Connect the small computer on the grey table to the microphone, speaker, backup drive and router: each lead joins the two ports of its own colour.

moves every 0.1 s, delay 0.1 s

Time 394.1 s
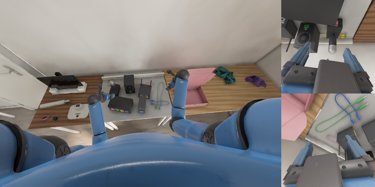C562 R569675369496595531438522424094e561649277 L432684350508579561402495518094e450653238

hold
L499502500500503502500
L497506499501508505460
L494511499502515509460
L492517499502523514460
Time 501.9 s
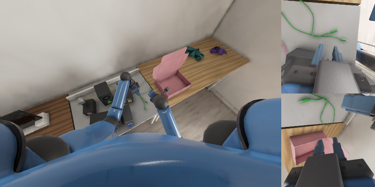C562 R528666345490569571421451536028e564652234 L500682350536593497524488404029e459645276

R509498500499503504500 L520524494505532501500
R508498500499503504500 L520523494504533500500
R507497500499502504500 L520524493504533499500
R506498500499502503500 L520524494504532498500
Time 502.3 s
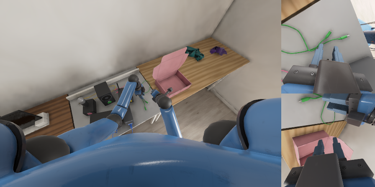C562 R532666345488570570426446541028e563652232 L510693347531594487474495404029e464643279

R505499500500502502500 L518522495503530498500
R503499501500501502500 L514516496502523498500
L509510497501514498500
L504504498501507499500
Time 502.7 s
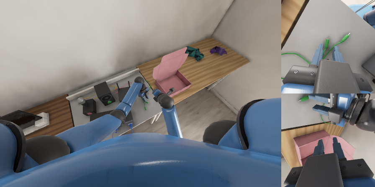C562 R533665345487570570429444542028e562652232 L517702345527594478438499421029e469639284

R500500499
hold
hold
hold
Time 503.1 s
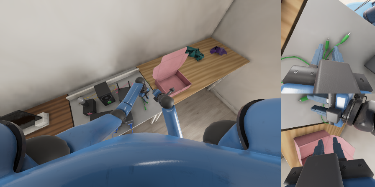C562 R534665345487570570429444542028e562652232 L518703345526594478435500424029e470639285

hold
L500500501
L499500501
hold
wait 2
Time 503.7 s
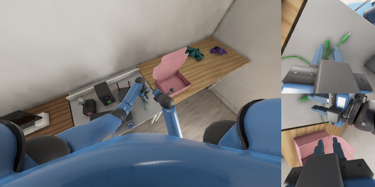C562 R533665345487570570429444542028e562652232 L517703345526594478436500423029e470639285

L501504500
L501509500
L501515499
L501519499500499500500
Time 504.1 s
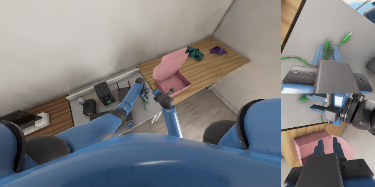C562 R533665345487570570429444542028e562652232 L517706345526594478436500423029e470638286

L501518500
L501515500
L501511499
L500506499
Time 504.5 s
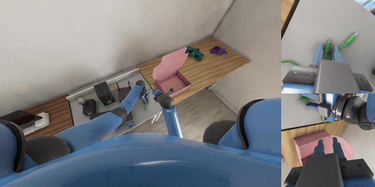C562 R533665345487570570429444542028e562652232 L518714345526594478436500423029e471637287

L500502500
hold
hold
L500501500500500500471
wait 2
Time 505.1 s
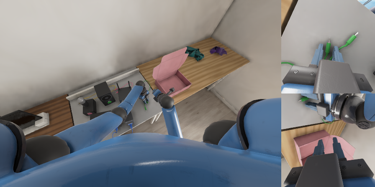C562 R533665345487570570429444542028e562652232 L518714345526594478436500423029e471637288

hold
hold
hold
hold
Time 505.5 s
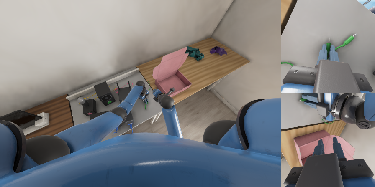C561 R534665345487570570429444542028e562652232 L518714345526594478436500423011e471637288

hold
L500496501
R499499501 L500491501500499499500
R494497503500500501500 L498482499499495497500
R489494506499501502472 L495474497498490495500
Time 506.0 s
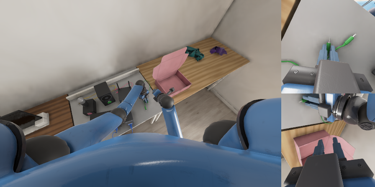C562 R533665345487570570429444542028e562652232 L518711345528594478438500422011e471637287

R481491509499501502500 L491469495496482492500
R475488511500501503500 L487468494494475491500
R473486513501500503500 L484469495492472493500
R473486514 L484469495490470496500
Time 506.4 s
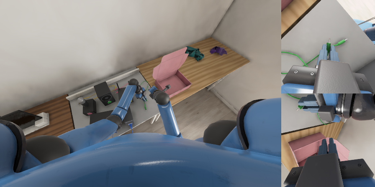C562 R524660350485570570432441544001e561653240 L513698343544589484464501407011e463644278

R472485514500498501500 L484469496489469496500
R469483515499496502500 L484469497489470495500
R464481516497496503500 L483467497490472491500
R458480516495496503500 L483465497492475487500
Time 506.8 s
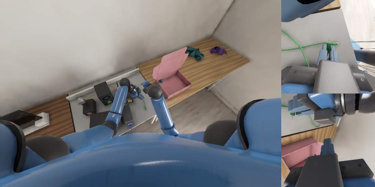C562 R510654356480570569432440542000e555653253 L506684341556583494509486401011e457648269

R454480516492496503500 L483464497495479482500
R451481515490495503500 L482463497497482479500
R450485513488493500500 L479464497499484479500
R450490510487492496500 L477466496499483481500
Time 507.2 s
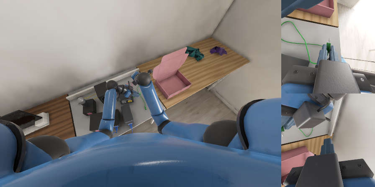C562 R490645363473577557431443544000e542649273 L498668340576564510534474410011e451651259

R453498507487489490500 L473470494497480486500
R456506503487485485500 L468475493495477492500
R460512499488483483500 L465484493492475499500
R465516498491484484500 L465493493489473505500
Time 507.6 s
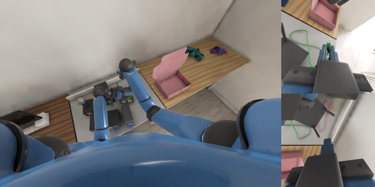C562 R469646365480591536414466539000e525637291 L485656337579552532556462426011e449653245

R466516499495488489500 L466501493487473509500
R465514502498493496500 L468508494485475512500
R461511507501500506500 L470516496483477514500
R457508510504506514500 L472524496481479516500
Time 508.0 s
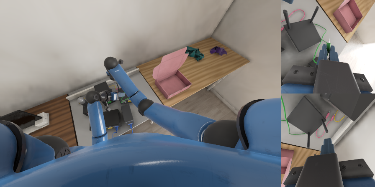C561 R453652366488596527406480527000e512627296 L470657334554571546584460463011e450653238

R457505510503511521500 L472532496481480516500
R459504507500513525500 L471539497482481515500
R466505501495511525500 L470543496485481512500
R472507495490509522500 L469545495489482510500
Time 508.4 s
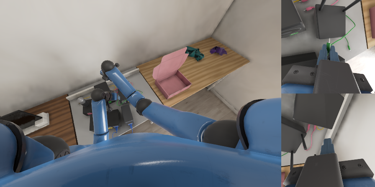C562 R434655368464588531421453541000e510625296 L457673332522591535597476501011e450653240

R479509491486508519500 L468547496493482509500
R482509488484507516500 L468546497496481509500
R484509487482507514500 L469544498497480509500
R485507488481508512500 L472540499498481509500
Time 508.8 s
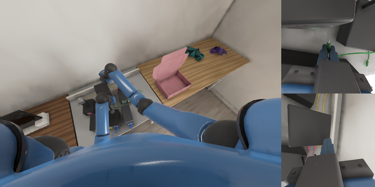C562 R424659364444581517441447560000e511625297 L443694331501596528595490531011e450653237

R489505492485507509500 L479529500500486507500
R492503496490505506500 L487518501501491505500
L494508500500496503500
hold
